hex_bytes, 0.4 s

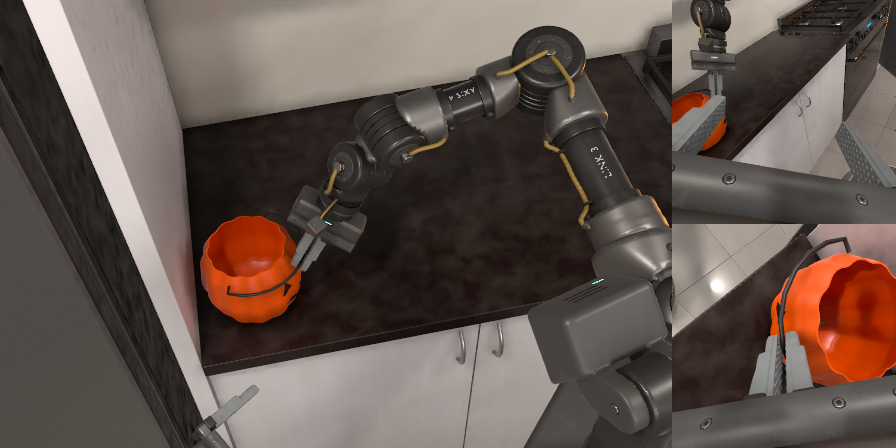R -122 1028 782, -49 85 -17, -85 -44 28, 6. L -124 889 417, 57 29 76, 64 42 -64, 110. Camera 1160, -5 77 64, 100 7 0

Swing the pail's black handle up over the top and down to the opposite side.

7FE7FF80D800800800E85800800800800800800000
